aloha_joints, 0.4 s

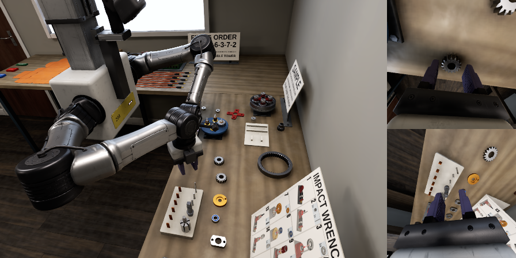R joints 120 57 -115 119 -76 83 -69, 446 -278 179, 1 0 -100, 81 59 0, 32. L joints 105 8 -118 111 96 -60 100, 396 -28 39, 0 -1 -100, 3 -100 1, 52. Torso joints 426. Base. Camera 623 -770 727, -22 76 -61, 97 22 -8
[1.838, 0.142, -2.062, 1.946, 1.669, -1.055, 1.743, 0.55, 2.087, 0.996, -2.011, 2.070, -1.335, 1.445, -1.206, 0.34, 0.426, 0.000, 0.000, 0.000]

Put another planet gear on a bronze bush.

[1.802, 0.131, -2.086, 1.933, 1.626, -1.036, 1.758, 0.55, 2.087, 0.996, -2.011, 2.070, -1.335, 1.445, -1.206, 0.34, 0.426, 0.000, 0.000, 0.000]
